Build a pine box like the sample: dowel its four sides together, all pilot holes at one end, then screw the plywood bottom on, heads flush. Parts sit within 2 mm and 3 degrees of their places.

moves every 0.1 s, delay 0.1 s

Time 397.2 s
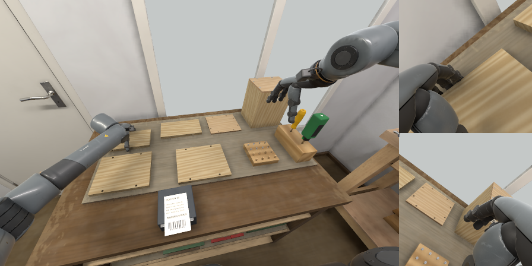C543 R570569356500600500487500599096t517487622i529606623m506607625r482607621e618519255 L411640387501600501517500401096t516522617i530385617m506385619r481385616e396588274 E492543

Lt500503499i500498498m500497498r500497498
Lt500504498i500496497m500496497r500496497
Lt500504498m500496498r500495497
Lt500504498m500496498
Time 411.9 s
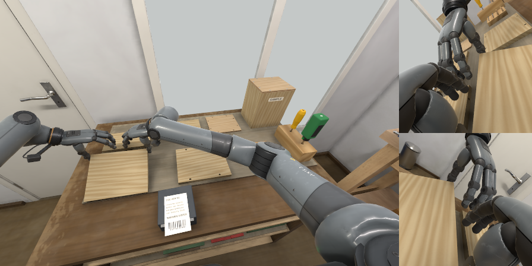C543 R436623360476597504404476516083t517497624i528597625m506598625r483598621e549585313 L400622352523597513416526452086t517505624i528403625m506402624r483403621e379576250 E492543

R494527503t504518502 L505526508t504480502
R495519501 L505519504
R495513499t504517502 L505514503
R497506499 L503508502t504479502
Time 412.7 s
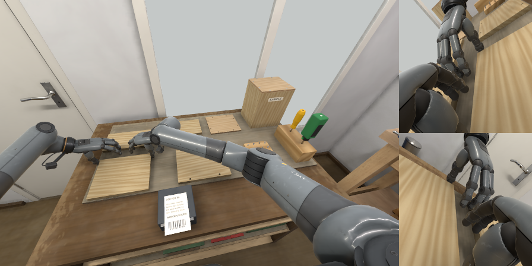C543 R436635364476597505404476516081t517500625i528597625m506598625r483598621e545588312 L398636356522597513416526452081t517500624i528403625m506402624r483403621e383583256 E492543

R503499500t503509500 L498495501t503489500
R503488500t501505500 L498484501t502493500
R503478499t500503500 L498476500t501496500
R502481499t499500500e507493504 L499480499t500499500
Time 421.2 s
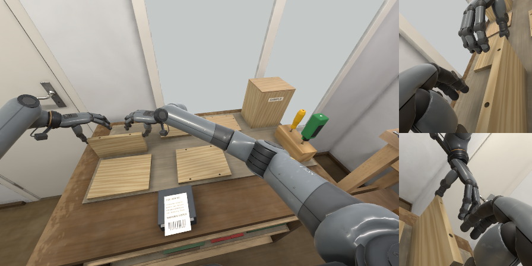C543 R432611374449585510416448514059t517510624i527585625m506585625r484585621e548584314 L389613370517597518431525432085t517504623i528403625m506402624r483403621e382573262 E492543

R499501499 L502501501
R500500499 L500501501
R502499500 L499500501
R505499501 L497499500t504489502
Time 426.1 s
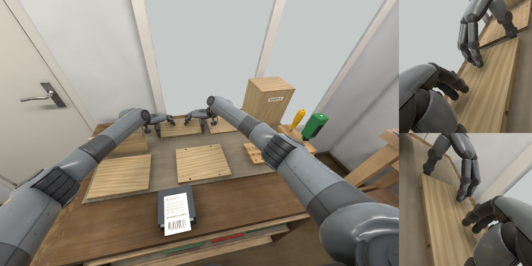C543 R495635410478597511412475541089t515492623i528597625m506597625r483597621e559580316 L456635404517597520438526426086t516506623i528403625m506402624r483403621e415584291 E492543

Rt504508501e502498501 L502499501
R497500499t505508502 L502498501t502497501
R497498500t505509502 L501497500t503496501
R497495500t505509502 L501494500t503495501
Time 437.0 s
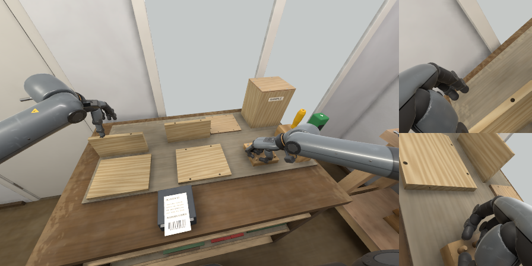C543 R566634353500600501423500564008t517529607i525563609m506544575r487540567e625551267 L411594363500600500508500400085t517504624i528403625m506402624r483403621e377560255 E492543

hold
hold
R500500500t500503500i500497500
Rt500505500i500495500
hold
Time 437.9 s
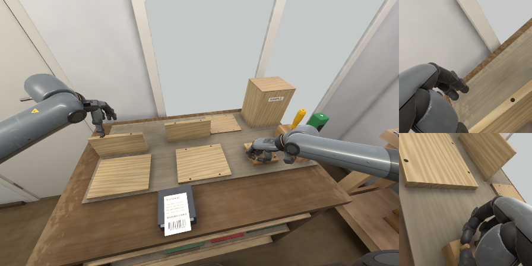C543 R566635353500600501423500564000t517535607i525556609m506544575r487540567e625552267 L411594363500600500508500400085t517504624i528403625m506402624r483403621e377560255 E492543

Rt500501499i500498498
Rt501507496i499493495m500500497r500500497
Rt502513493i499489491
Ri499488492m500500497r500500497
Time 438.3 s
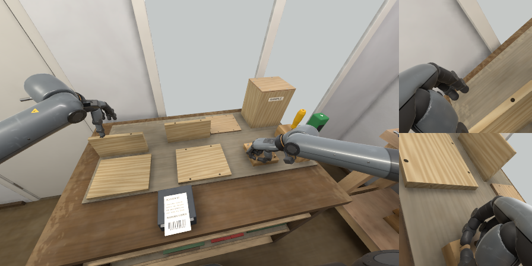C543 R566635353500600501423500564000t517536607i525554608m506544573r487540565e625552267 L411594363500600500508500400085t517504624i528403625m506402624r483403621e377560255 E492543

Rt503514493i499486491m500500497r500500497
R500499499m500500497r500500497
R500494500t503510496i499490494m500500497r500500497
R500487500t502506498i499494497m500500497r500500497
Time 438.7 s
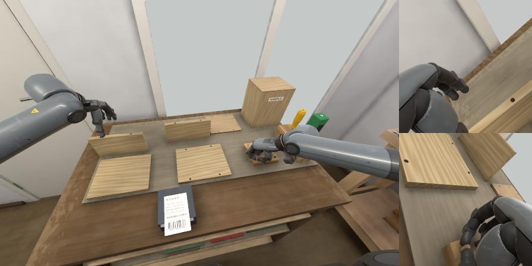C543 R566634353500600501423500564000t516536607i525554609m506544570r487540562e625552267 L411594363500600500508500400085t517504624i528403625m506402624r483403621e377560255 E492543

R499479500m500500497
R498475500m500500497r500501497
R492478502i499493496m500500497
R483485504
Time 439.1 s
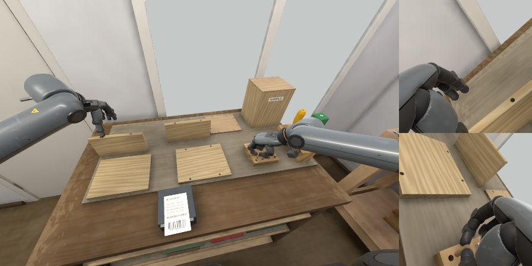C543 R565626354500600501424500564000t516536607i525554609m506544566r487541558e625547266 L411594363500600500508500400085t517504624i528403625m506402624r483403621e377560255 E492543

R468493507m500501498r500501499 L500500501
R455497510t503507497
R448500512i500492495r500501499
R447500512t502509496i499491494
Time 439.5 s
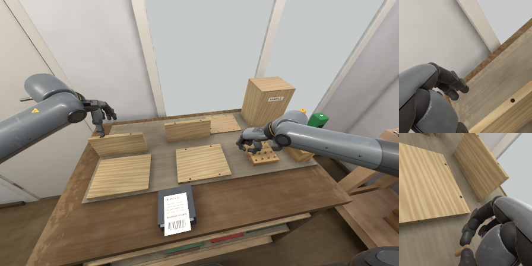C543 R550623357500600501423500564000t517536607i525554609m506545564r487542557e624554272 L411594363500600500508500400085t517504624i528403625m506402624r483403621e377561255 E492543

R447500512t502509496e479532534
R447499512t502510496i499490494
R447499511t503511495i499489493
R448500511t503512494i499488492
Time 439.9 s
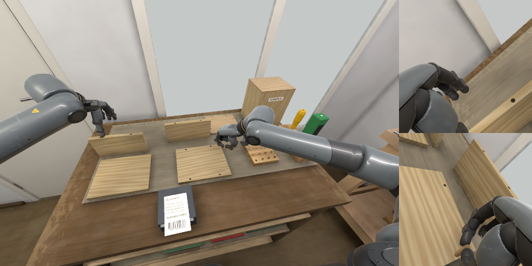C543 R527623362500600500424500564000t516536607i525554609m506545564r486543556e615569286 L411594363500600500508500400085t517504624i528403625m506402624r483403621e377561255 E492543

R447500512t504513494i499487492
R447500512t504514493i499486491
R448501511t504515492i499485490
R449502511i499485489
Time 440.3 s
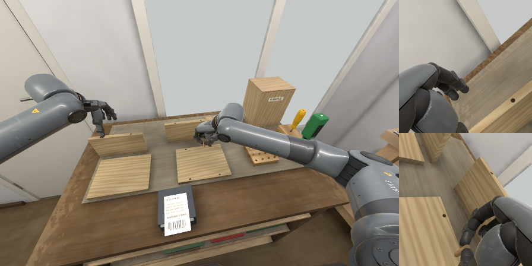C543 R504623367500600500424500564000t516536607i524554610m506545564r486543556e600579300 L411594363500600500508500400085t517504624i528403625m506402624r483403621e377561255 E492543

R455505510
R464509508
R479514504
R492514502
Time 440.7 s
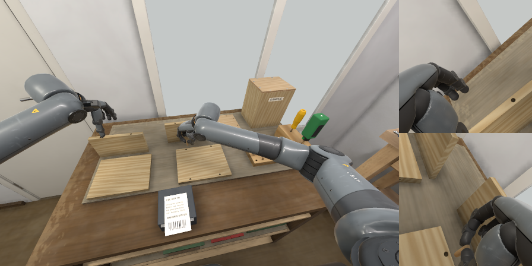C543 R486626371501600500423500564000t516536607i524554610m506545564r486543556e583583308 L411594363500600500508500400085t517504624i528403625m506402624r483403621e378561255 E492543

R500510500
hold
hold
hold
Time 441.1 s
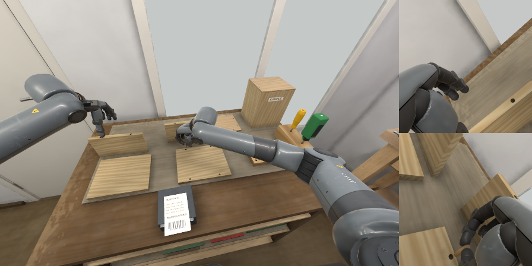C543 R485630371500600501424500564000t516536607i524554610m506545564r486543556e581585308 L411594363500600500508500400085t517504624i528403625m506402624r483403621e377561255 E492543

hold
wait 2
R501500501
hold
R500500500
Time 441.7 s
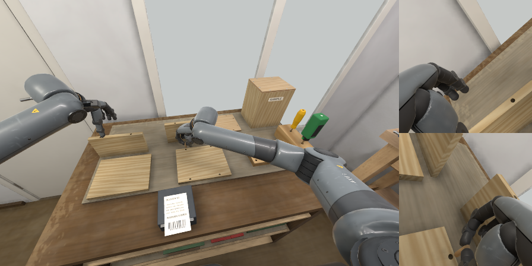C543 R486630372500600501424500564000t516536607i524554610m506545564r486543556e581585308 L411594363500600500508500400085t517504624i528403625m506402624r483403621e377561255 E492543

hold
hold
R499505500
R498510500
R498510500
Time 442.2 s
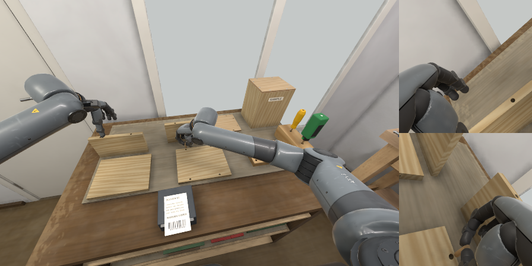C543 R485631372500600501424500564000t516536607i524554610m506545564r486543556e581585308 L411594363500600500508500400085t517504624i528403625m506402624r483403621e377561255 E492543

R499507500
R500506500
R500507499
R500508499
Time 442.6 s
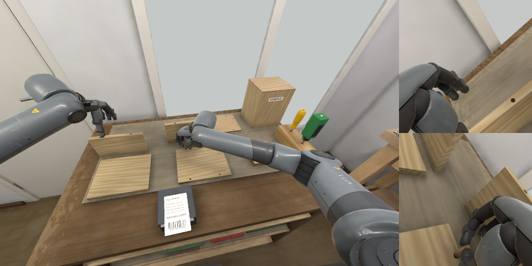C543 R485634372500600501424500564000t516536607i524553609m506545564r486543556e580587308 L411594363500600500508500400085t517504624i528403625m506402624r483403621e377561255 E492543

R500510499
R501513500
R501514500
R501513499
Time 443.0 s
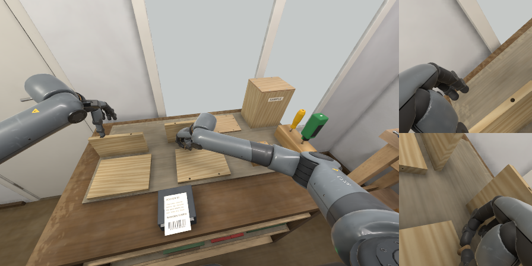C543 R485636372499600502424498564000t516535607i524553609m506545564r486543556e580588308 L411594363500600500508500400085t517504624i528403625m506402624r483403621e377561256 E492543

hold
R501507499
R501503499
hold
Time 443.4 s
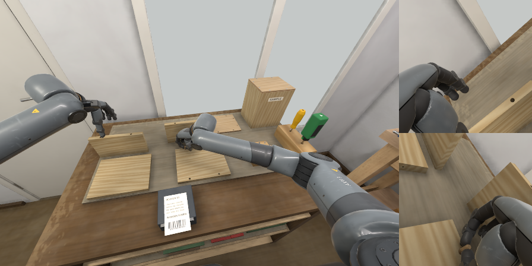C543 R485637372500600501424499564000t516535607i524553609m506545564r486543556e579589307 L411594363500600500508500400085t517504624i528403625m506402624r483403621e377561256 E492543

Rt506516492
hold
hold
hold
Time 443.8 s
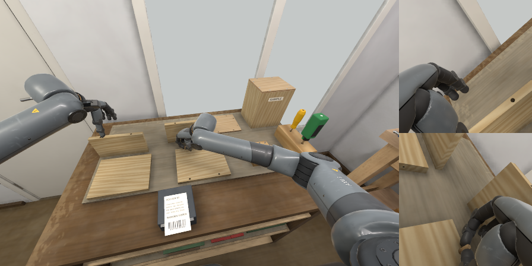C543 R485637372500600501424499564000t516535607i524553609m506545564r486543556e580588307 L411594363500600500508500400085t517504624i528403625m506402624r483403621e377561256 E492543

hold
R501500500t503510496i499491494
R501498500t501502499i500498499e501495502
R501491500t500499500i500501500
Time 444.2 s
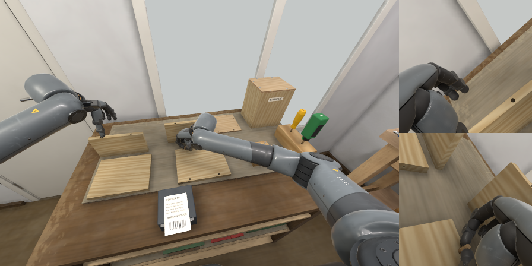C543 R485637372500600501424499564000t516535607i524553609m506545564r486543556e580588307 L411594363500600500508500400085t517504624i528403625m506402624r483403621e377561256 E492543

R501484500t500498500i500501500
R505481499t500498500i500502500
R513484497t500494500i501508500m500499504r500499503
R527489495i501509499m500500506r500499505
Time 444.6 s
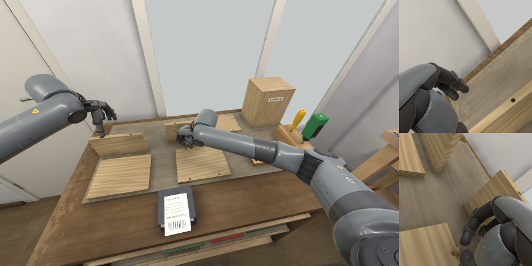C543 R487631371500600501424499564000t516533607i525555609m506545564r486543556e582586308 L411594363501600500508500400085t517504624i528403625m506402624r483403621e378561255 E492543

R541494493t501497500m500500506r500500506
R549497491i500503500m500500506r500499506
R552497490m500500505r500499505
R553497490m500500504r500499504
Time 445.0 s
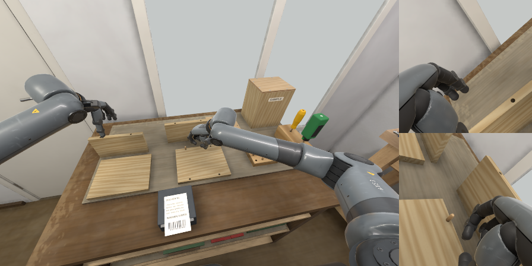C543 R504628368500600501424499565008t517530607i525563609m506544571r487541564e595583302 L411594363501600500508500400085t517504624i528403625m506402624r483403621e377561255 E492543

R552497490e537478474
R552497490
R553497490m500500501
R553497490
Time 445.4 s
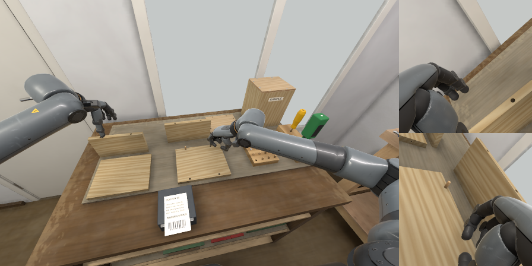C543 R527627364500600501424499564008t517529607i525563609m506544574r487541566e611574290 L411594363501600500508500400085t517504624i528403625m506402624r483403621e377561255 E492543

R552497490
R553497490
R553497490
R552497490
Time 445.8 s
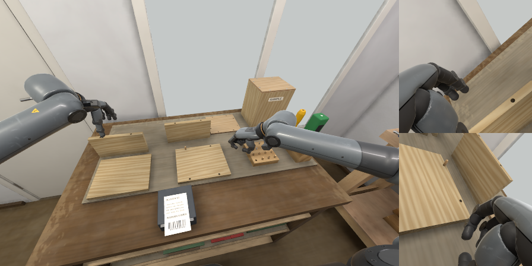C543 R550625359500600501424499564008t517529607i525563609m506544575r487541566e622561276 L411594363501600500508500400085t517504624i528403625m506402624r483403621e377561255 E492543

R551498491
R544501492
R533505494
R519511497
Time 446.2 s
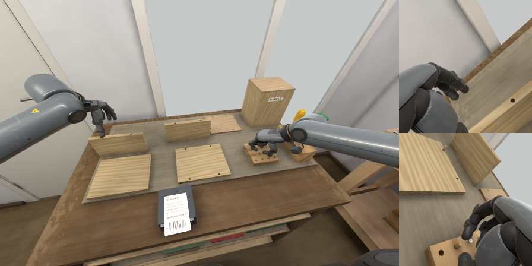C543 R570625356500600501424499564008t517529607i525563609m506544575r487541566e625546267 L411594363501600500508500400085t517504624i528403625m506402624r483403621e377561256 E492543

R508515499
R501512499
hold
hold
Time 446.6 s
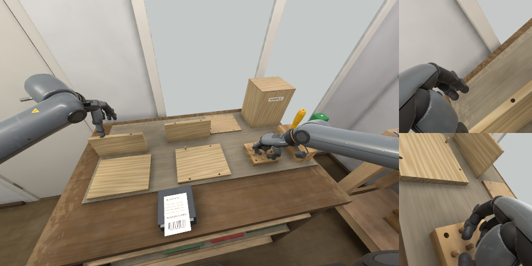C543 R574630355500600501423500564008t517529607i525563609m506544575r487541566e625546265 L411594363500600500508500400085t517504624i528403625m506402624r483403621e377561255 E492543

hold
hold
R500506500
R500512499
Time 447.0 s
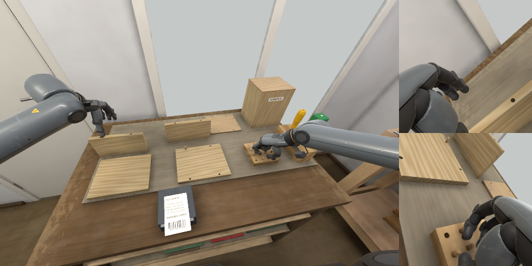C543 R574630355500600501423500564008t517529607i525563609m506544575r487541566e625547266 L411594363500600500508500400085t517504624i528403625m506402624r483403621e377561255 E492543

R500513499
R501511499
R500506499
hold
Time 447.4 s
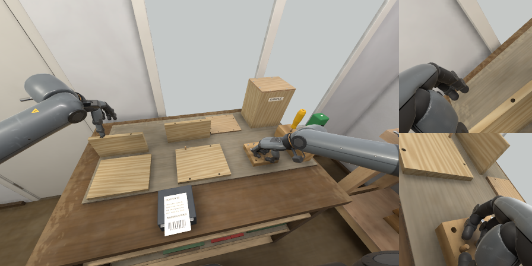C543 R574635354500600501424500564008t517529607i525563609m506544575r487541566e626550266 L411594363500600500508500400085t517504624i528403625m506402624r483403621e377561255 E492543

hold
hold
hold
Rt500504500i499495500
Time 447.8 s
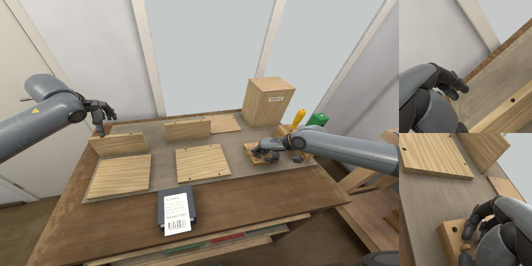C543 R574635354500600501423500564008t517529607i525563609m506544575r487541566e626550266 L411594363500600500508500400085t517504624i528403625m506402624r483403621e377561255 E492543

hold
hold
Rt500503500i500495500
Ri500495500
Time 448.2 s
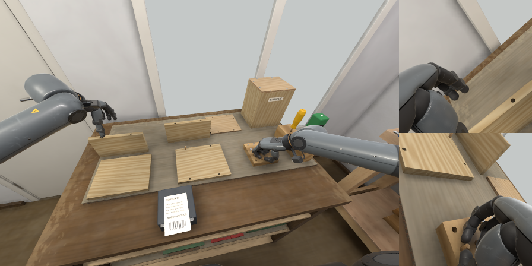C543 R574635355500600501423500564002t517533607i525558609m506544575r487541566e626550266 L411594363500600500508500400085t517504624i528403625m506402624r483403621e377561255 E492543

Rt500502500i500495500
Rt500498500i500499500
Rt501504498i500496497m500500499r500500499
Rt502510495i499491494m500500497r500500497
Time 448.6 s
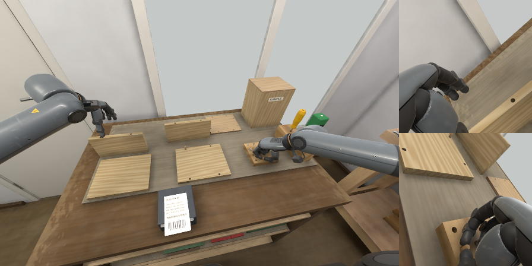C543 R574635355500600501423500564000t517533607i525554609m506544575r487541566e626550266 L411594363500600500508500400085t517504624i528403625m506402624r483403621e377561255 E492543

Rt502515492i499488491
Rt502513494m500500497r500500497
Rt503514494i499486492m500500497r500500497
R500497500t503512495i499488493m500500497
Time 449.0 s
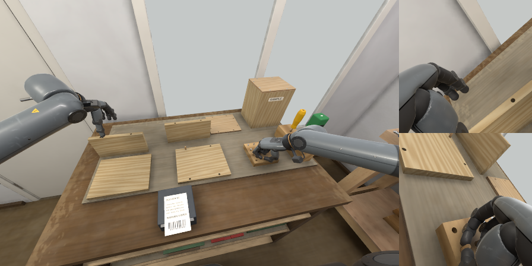C543 R574635355500600501423500564000t516536606i525554608m506544572r487541563e626550266 L411594363500600500508500400085t517504624i528403625m506402624r483403621e377561255 E492543

R500492500t502507497i499492495m500500497r500500497
R500484500t502505498i500493496m500500497r500500497
R500478500m500500497
R497478499m500500497r500501497
